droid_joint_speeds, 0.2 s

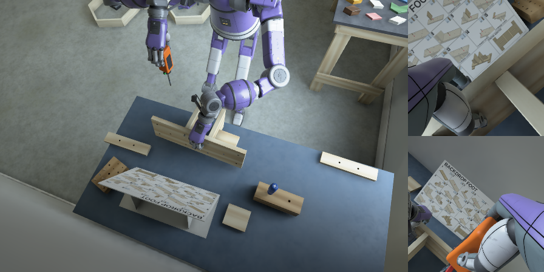R joints 138 35 -72 108 80 -97 61, 493 -66 463, 5 -2 -100, 99 17 4, 33, tips 24 23 124, 15 72 125, 3 69 125, -12 65 120. L joints 85 27 -61 86 38 -71 40, 628 83 126, -1 -1 -100, -98 17 1, 13, tips 15 -31 124, 21 -60 125, 5 -58 125, -13 -55 121. Torso joints 425. Base. Camera 1015 355 1194, -36 -22 -91, -37 93 -8

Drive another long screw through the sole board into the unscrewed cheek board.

[0.00, 0.00, 0.00, 0.00, 0.00, 0.00, 0.00, 0.81, 0.000, 0.000, 0.000, 0.000, 0.000, 0.000, 0.000, 0.000, 0.000, 0.000, 0.000, 0.000, 0.02, -0.01, -0.01, -0.04, 0.04, -0.04, -0.04, 1.00, 0.000, 0.000, 0.000, 0.000, 0.000, 0.000, 0.000, 0.000, 0.000, 0.000, 0.000, 0.000, 0.000, 0.000, 0.000, 0.00]
